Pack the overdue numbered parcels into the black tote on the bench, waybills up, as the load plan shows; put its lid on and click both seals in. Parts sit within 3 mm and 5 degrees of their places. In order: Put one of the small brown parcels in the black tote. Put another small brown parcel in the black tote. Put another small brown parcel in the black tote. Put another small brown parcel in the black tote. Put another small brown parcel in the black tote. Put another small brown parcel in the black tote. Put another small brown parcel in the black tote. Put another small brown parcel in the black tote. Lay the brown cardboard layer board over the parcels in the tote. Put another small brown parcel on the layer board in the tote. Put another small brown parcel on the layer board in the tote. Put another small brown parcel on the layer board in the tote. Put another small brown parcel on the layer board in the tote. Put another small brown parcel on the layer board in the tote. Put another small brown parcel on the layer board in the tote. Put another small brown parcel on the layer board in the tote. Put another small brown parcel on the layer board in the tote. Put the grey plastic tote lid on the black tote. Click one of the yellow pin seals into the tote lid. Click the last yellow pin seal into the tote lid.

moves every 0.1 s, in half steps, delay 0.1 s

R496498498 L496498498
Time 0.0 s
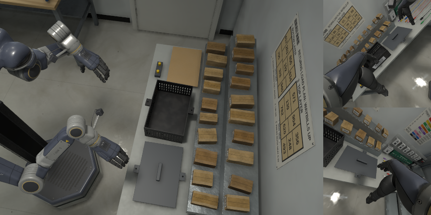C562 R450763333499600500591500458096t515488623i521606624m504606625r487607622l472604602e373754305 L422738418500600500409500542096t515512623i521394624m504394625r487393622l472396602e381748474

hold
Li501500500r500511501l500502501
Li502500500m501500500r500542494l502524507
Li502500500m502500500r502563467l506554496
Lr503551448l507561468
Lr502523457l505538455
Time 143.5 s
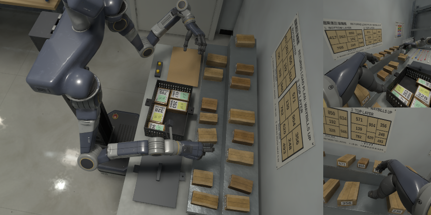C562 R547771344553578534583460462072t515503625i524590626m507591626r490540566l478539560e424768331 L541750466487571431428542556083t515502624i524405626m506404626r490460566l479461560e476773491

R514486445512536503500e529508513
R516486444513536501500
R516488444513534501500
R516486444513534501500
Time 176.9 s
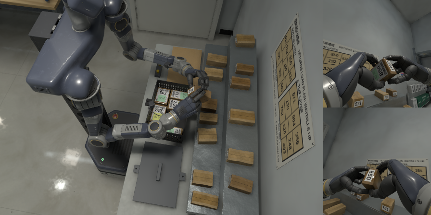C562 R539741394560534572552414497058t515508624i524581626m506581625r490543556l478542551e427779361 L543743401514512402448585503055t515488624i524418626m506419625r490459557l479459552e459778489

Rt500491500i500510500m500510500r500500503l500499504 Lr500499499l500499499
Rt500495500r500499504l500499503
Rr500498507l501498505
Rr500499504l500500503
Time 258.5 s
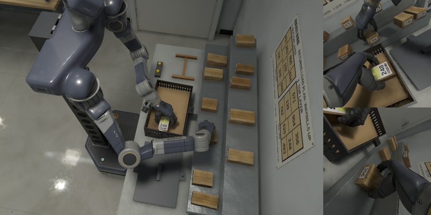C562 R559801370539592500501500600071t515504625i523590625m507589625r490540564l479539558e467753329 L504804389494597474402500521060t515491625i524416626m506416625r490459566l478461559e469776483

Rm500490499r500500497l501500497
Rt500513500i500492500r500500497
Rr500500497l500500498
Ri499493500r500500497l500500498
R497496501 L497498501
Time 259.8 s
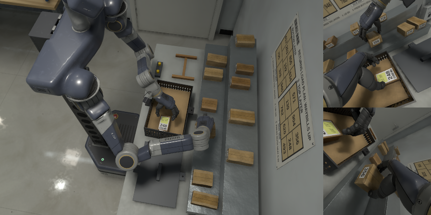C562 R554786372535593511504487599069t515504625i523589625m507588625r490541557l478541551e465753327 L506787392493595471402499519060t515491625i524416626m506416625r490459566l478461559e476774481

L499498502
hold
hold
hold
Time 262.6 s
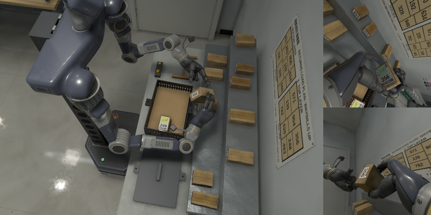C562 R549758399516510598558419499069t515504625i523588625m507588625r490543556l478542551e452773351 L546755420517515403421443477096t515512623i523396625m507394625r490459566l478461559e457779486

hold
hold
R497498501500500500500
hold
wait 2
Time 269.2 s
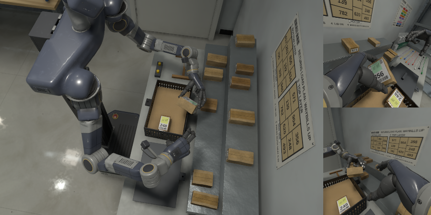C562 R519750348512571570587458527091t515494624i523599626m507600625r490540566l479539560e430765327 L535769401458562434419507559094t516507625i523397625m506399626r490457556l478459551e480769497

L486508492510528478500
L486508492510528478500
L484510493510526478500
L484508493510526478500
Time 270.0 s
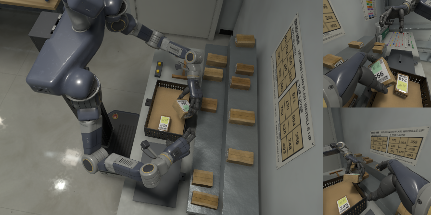C562 R519750348512570570587458527091t515494624i523599626m507600625r490540566l479539560e430765327 L529774398461584463455517588093t515507625i523397625m506399626r490457556l478459551e492761496

L482510492510526478500
L484510493509528475500
R497498501 L484510493509528475500
L484508493510526478500
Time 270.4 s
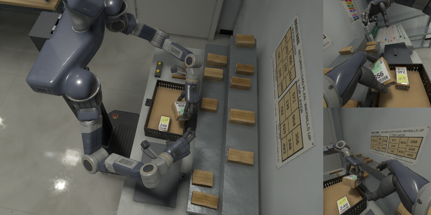C562 R519751348512570570587458527091t515494624i523599626m507600625r490540566l479539560e430765327 L526777396470593477477516596093t515507625i523397625m506399626r490457556l478459551e497758494

L482508492510526478500
L482510492510528478500
L480510491510528478500
L482514492510526478500
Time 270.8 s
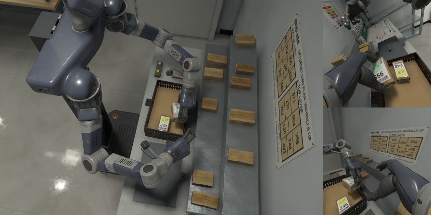C562 R519751347512570570587458527091t515494624i523599626m507600625r490540566l479539560e429765327 L523780394483598490500510599093t515507625i523397625m506399626r490457556l478459551e501754491

L486518492509524480500
L491528491507518485500
L496540494504512491500t499492502e502500490
L500538496502508495500e499502493
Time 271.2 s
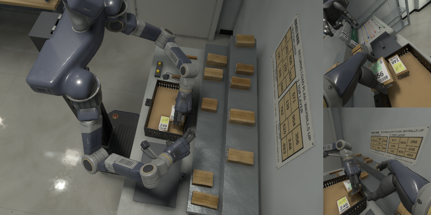C562 R519751347512570570587458527091t515494624i523599626m507600625r490540566l479539560e429765327 L521784392496600499518502598093t515507625i523397625m506399626r490457556l478459551e504752488

L501524498502504496500e498502495
L498510499e499502497
hold
hold
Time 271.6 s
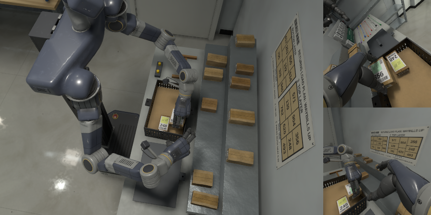C562 R519751347512570570587458527091t515494624i523599626m507600625r490540566l479539560e429765327 L521790391499600500522500598094t514507624i523398625m506399626r490457556l478459551e504753487

hold
hold
L499498502t501491502
hold
R498498504
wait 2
R498498504
hold
L499498502498500499500t501490502i499507502m500504500
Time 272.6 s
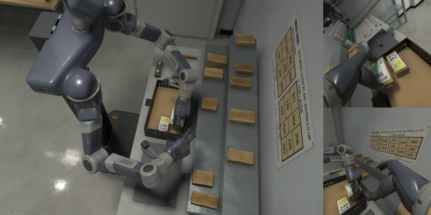C562 R519750348512570570587458527091t515494624i523599626m507600625r490540566l479539560e430765327 L521790391499600500522500598093t515507625i523398625m506399626r490457556l478459551e504753487

L502502501492498503500t501489502i499508502m500505500
L504506500486496507500t501488502i499509502
L504516502489496506500m500505500
L501526503
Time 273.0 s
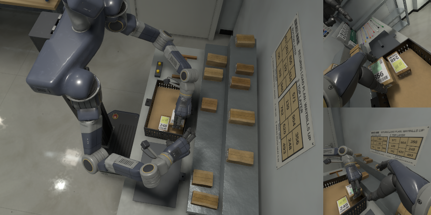C562 R519750348512570570587458527091t515494624i523599626m507600625r490540566l479539560e430765327 L522792390496600494520507598092t515506625i523398626m506399626r490457556l478459551e502755488

L497532501
L497532501
L498532504
L499530502
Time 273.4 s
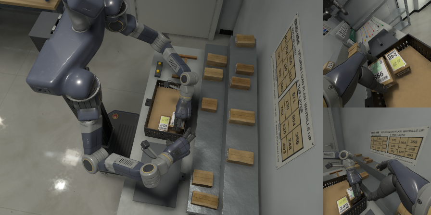C562 R519750348512570570587458527091t515494624i523599626m507600625r490540566l479539560e430765327 L522799390496600493520508598091t515506625i523399626m506400626r490457556l478459551e499758488

L499524502
L497514503
hold
L499500502
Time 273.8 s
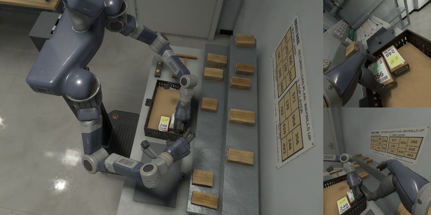C562 R519750348512570570587458527091t515494624i523599626m507600625r490540566l479539560e430765327 L522804390496600493520508598091t515506625i523399626m506400626r490457556l478459551e497760487

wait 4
Lt499489502i500507502
L500498504
hold
L499500502
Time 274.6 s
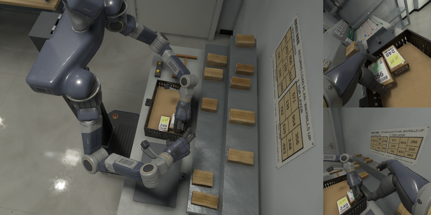C562 R519750348512570570587458527091t515494624i523599626m507600625r490540566l479539560e430765327 L522803391496600493520508598092t514506625i523398626m506400626r490457556l478459551e497760487

hold
hold
Lt500494501i500504501m500502500
Lt501500500i500499500m500501500
Lt500501500i500499500m500498500
Lt500502500i500498500m500497500
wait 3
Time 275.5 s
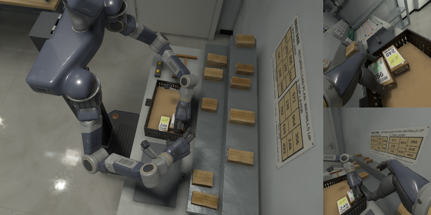C562 R519750348512570570587458527091t515494624i523599626m507600625r490540566l479539560e430765327 L522804391496600493520508598096t514510624i523397625m506397626r490457556l478459551e497760487

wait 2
Lt500499500
L498494504494500499500
L499488506484502502500t500499501
L501482507477502503500
L501482507477502503500t500501500r500501502l500500502e479512517
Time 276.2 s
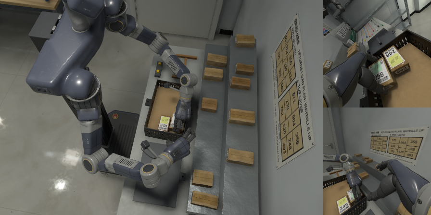C562 R519750348512570570587458527091t515494624i523599626m507600625r490540566l479539560e430765327 L522802391495599488520513597096t514509624i523398625m506397626r490457556l478459551e495761489

L499486506482502501500m500499500r500500503
L498492505489502500500t501502499r500501503l501503503
L498496504496500500500i500498499m500499499r500502507l500501503
Lt501501500m500499499
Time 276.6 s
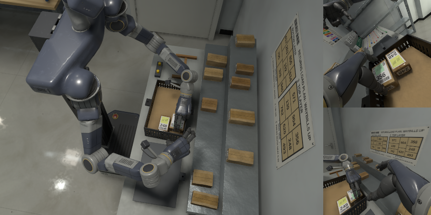C562 R519750348512570570587458527091t515494624i523599626m507600625r490540566l479539560e430765327 L523800391494597474522526594096t514510624i523398626m506396626r490458558l478459553e491764491

Li500497499l500500502
L497500501r500500502l501500502
Lr500500502
Ll500500502
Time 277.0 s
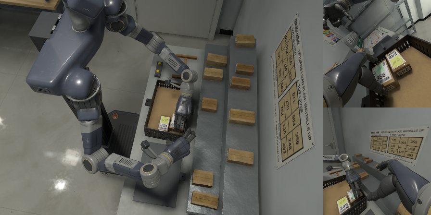C562 R519750348512570570587458527091t515494624i523599626m507600625r490540566l479539560e430765327 L523799391494596474521527594096t515511623i523398625m506395625r490460565l478460557e491764491

Ll500500502
L496498494
L495498487
L495498482l501501501
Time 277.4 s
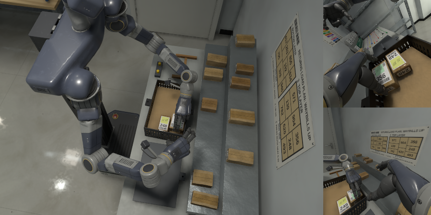C562 R519750348512570570587458527091t515494624i523599626m507600625r490540566l479539560e430765327 L522800390494596474521527594096t515511623i523397625m506395625r490460566l478460559e491764491

L495500482
L494500484
L494498484
L495498487
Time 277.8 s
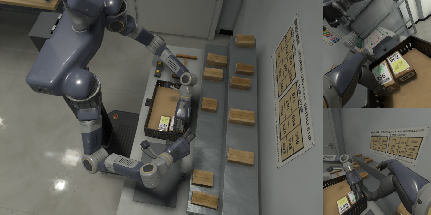C562 R519750348512570570587458527091t515494624i523599626m507600625r490540566l479539560e430765327 L522800386494596474521526594096t515511623i523397625m506395625r490460566l479461560e492763489

L495498491
hold
hold
hold
L499494508
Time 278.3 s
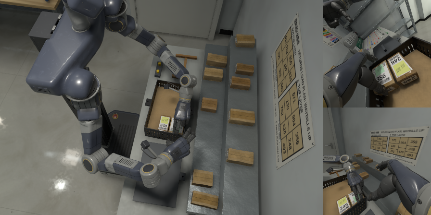C562 R519750348512570570587458527091t515494624i523599626m507600625r490540566l479539560e430765327 L521799384494596474521526594096t515511623i523397625m506395625r490460566l479461560e493763487

L502486516
L507458527499500497500
L512436532501500494500e515484526
L507452523e513484519
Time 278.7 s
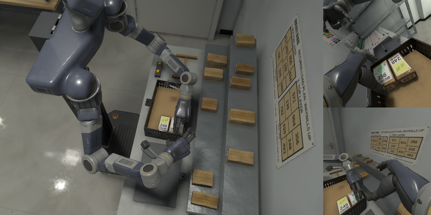C562 R519750348512570570587458527091t515494624i523599626m507600625r490540566l479539560e430765327 L522795387495596474521527594096t515511623i523397625m506395625r490460566l479461560e493763489

Le506494507
hold
hold
L499498502
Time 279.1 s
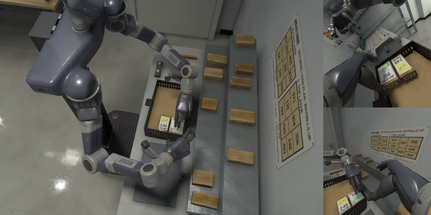C562 R519750348512570570587458527091t515494624i523599626m507600625r490540566l479539560e430765327 L523789390497597474522526594096t515511623i523397625m506395625r490460566l479461560e495761492

hold
L511490516498498495500t500493501i500507500m500509500
L534472542499496487500t500489501i500511500m500512500
L555464562500496480500t500487501i500511500m500512500
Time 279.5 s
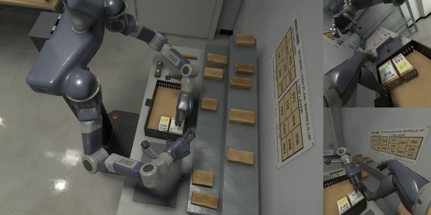C562 R519750348512570570587458527091t515494624i523599626m507600625r490540566l479539560e430765327 L525788392500597474522525594091t515507624i523402626m506400625r490460566l479461560e495761492

L567468571502496477500t500497500i500499500m500501500
L572474574503496475500t500492500i500502500m500503500r500499498l500500499e503480538
L573474572503496473500t500499500i501500500m500501500r500499500l500500499
L573476572501496472500t500495500i500503500m500504500r500500499
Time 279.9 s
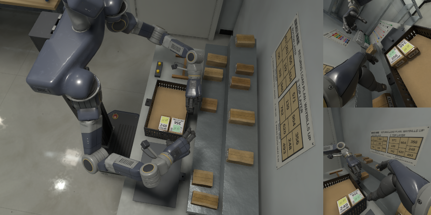C562 R519750348512570570587458527091t515494624i523599626m507600625r490540566l479539560e430765327 L541781407518595476523520595074t515497625i523407626m506407625r490460565l479461559e494758500

L571476571501496474500t500500499i500502500r500500501l500500501
L571476571503494475500t500497500i500501500l500500501
L571476571503494475500t500491500i500505500m500505500r500500498l500499498e501482527
L572476574501496474500t500501500i500501500m500501500r500500501l501500500e501482527
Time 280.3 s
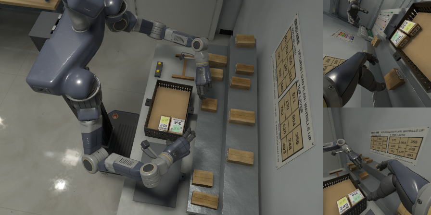C562 R519750348512570570587458527091t515494624i523599626m507600625r490540566l479539560e430765327 L558776423537590478523514596069t515494624i524409626m506410625r490460566l479461560e493755507

L572476574501496474500m500499500r500500501
L573478572503496475500l500500501
L573476572503496475500
L571476571501496472500
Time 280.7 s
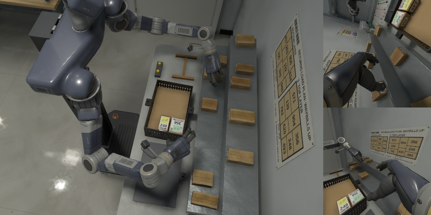C562 R519750348512570570587458527091t515494624i523599626m507600625r490540566l479539560e430765327 L575771439554582480522509597070t515495624i524411626m506410625r490460566l479461559e493752512

L571478571501494472500
L572482569503494475500e509482509
L570486564502496477500e515480505
L566498554501496478500
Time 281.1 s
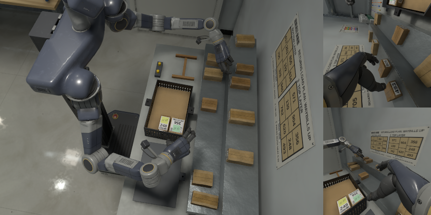C562 R519750348512570570587458527091t515494624i523599626m507600625r490540566l479539560e430765327 L592766455570570484520503598070t515496624i523411626m506410625r490460566l479461559e494749514

L560514538501496483500
L544520524502498490500
L523512512501500494500
L508504506
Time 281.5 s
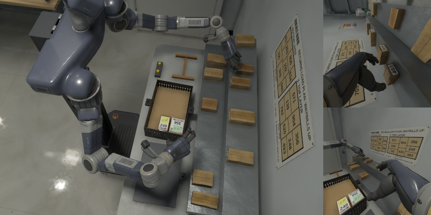C562 R520750348512570570587458527091t515494624i523599626m507600625r490540566l479539560e430765327 L604768463577563485518501598070t515496624i523411626m506410625r490460566l479461559e498747511

hold
hold
hold
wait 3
L496498498
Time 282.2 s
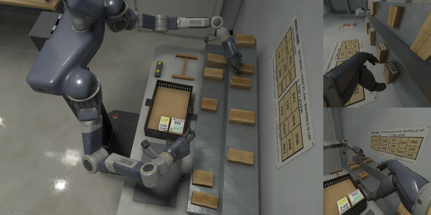C562 R519750348512570570587458527091t515494624i523599626m507600625r490540566l479539560e430765327 L604769463577562485518501598070t515496624i523411626m506410625r490460566l479461559e498747511

hold
hold
hold
L508520497502498501500
L518542493
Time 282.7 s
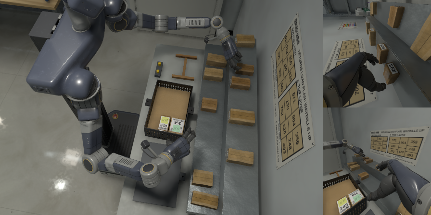C562 R519750348512570570587458527091t515494624i523599626m507600625r490540566l479539560e430765327 L604769463577562485518501598070t515496624i523411626m506410625r490460566l479461559e498747511

L521546492
L518538495
L510526498
L504514500500498500500
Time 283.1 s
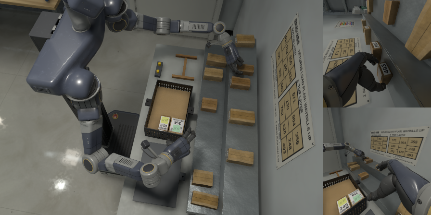C562 R520750348512570570587458527091t515494624i523599626m507600625r490540566l479539560e430765327 L609778461577562486518500598070t515496624i523411626m506410625r490460566l479461559e501748506

L500506500
L498502499
hold
hold
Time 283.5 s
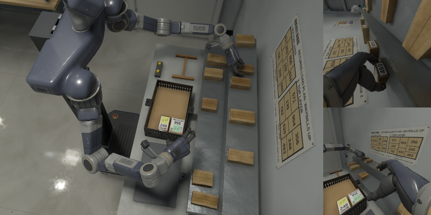C562 R519750348512570570587458527091t515494624i523599626m507600625r490540566l479539560e430765327 L610780461577562487517500599070t515496624i523411626m506410625r490460566l479461559e502748504

hold
L497498501t500491500i500507500m500508500
Lt500487500i500511500m500512500
Lt500488500i500511500m500512500
Lt500501500i500502500m500499500
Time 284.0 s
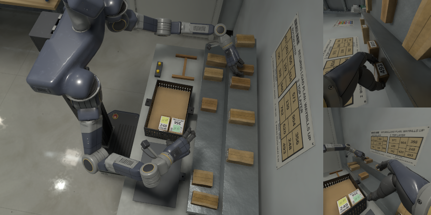C562 R519750348512570570587458527091t515494624i523599626m507600625r490540566l479539560e430765327 L610780461577562487517500599057t515489624i523417626m506417625r490460566l479461559e502748504

Lt500496500m500501500r500500499
Lt500490499i500502499m500503499r500500497l500500497
Lt500485498i500505499m500507498l501500497
Lt500488498i500506499r500500497
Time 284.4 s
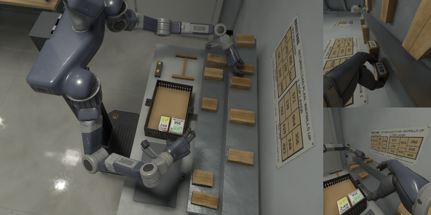C562 R519750348512570570587458527091t515494624i523599626m507600625r490540566l479539560e430765327 L610780461577562487517500599051t515485624i524419625m506419625r490460564l478461558e502748504

Lt501486498i499509499m500509498r500500497l501499498
Ll501500498
Lr500500497l500500498
Lm499508499r500500497l500500498
hold
R499498502499500497500t500495499i500506499m500506500 L497490501r500499497l500499498
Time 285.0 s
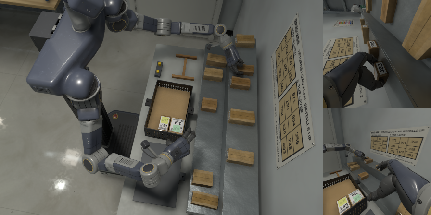C562 R519750348512570570587458527091t515494624i523599626m507600625r490540566l479539560e430765327 L610780461577562487517500599049t515485624i523420625m507420625r490460560l479460554e502748504

R501498507499500493500 L495476502
R501496513499500487500 L485456500499500502500e498488519
R502494521497500481500 L469436495495500506500i500507500r499499499l500499499e493486530
R504494526497498477500 L458432486490498513500
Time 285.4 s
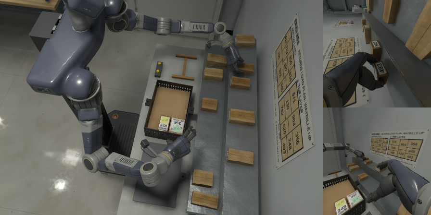C562 R520750349516570570585454527096t515489623i523605624m507605625r490540566l479539560e429766329 L609776461577563487517500599049t516485624i523420625m506421625r490459557l479459552e501747507

R507494529498498471500 L454444475487496520500
R508492532497498468500 L455456464484494526500t500486498r500499499
R509492533495498467500 L454464460481494529500
R509494535496498465500 L454470460480494530500
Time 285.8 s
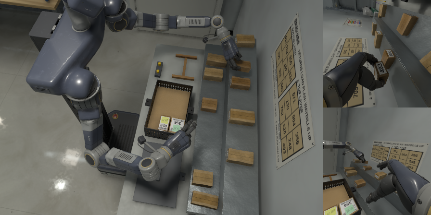C562 R522749355529567568573438529096t515489623i523605624m507605625r490540566l479539560e429771336 L599764456568572482513512598049t516485624i524420626m506421625r490458557l478458551e500745511

R508494536498498466500 L454470460480494530500
R509492535498498466500 L453470457480496530500
R509492535496498465500 L452470456480496530500e501498498
R509494535496498465500 L453472457479494532500
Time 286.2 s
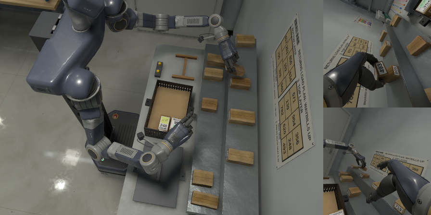C562 R525747363544559567554422532096t515489623i523605624m507605625r490540566l479539560e429775345 L589758446551582473504529596049t516485624i524420626m506421625r490458556l478458551e499746511

R509494535498498466500 L454472460479494532500
R509496533498498466500 L453472457480494530500
R509496533498498466500 L453472457480494530500
R509494533496500465500e501506513 L453472457480494530500e497508497
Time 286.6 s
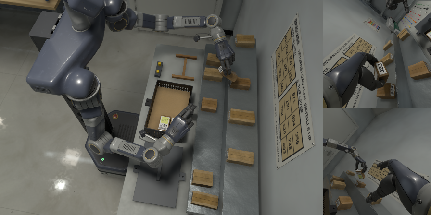C562 R528745370557547567532412535096t515489623i523605624m507605625r490540566l479539560e430777352 L578752436532587462492543590049t516485624i524420626m506421625r490458556l478458551e499747510

R509494535496500465500 L453472459480494530500e496508498
R509494535498498466500 L453472459480494530500e494512495
R511494534498498466500 L453474459480494530500e493514490
R511496534496498465500 L453474457479494532500e493516490
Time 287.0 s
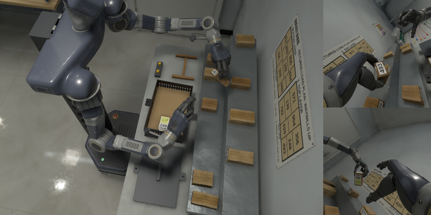C562 R531744378567533566508407537096t515489623i523605624m507605625r490540566l479539560e430778355 L568746426514585450476552582049t516485624i524420626m506421625r490458556l478458551e497749510

R509496533496498465500 L453474457479494532500e491516490
R509494533496498465500 L453474457480494530500e490518489
R511494534496498465500 L453476459480496530500e488518488
R511494534497498468500 L453476459480496530500e488520488
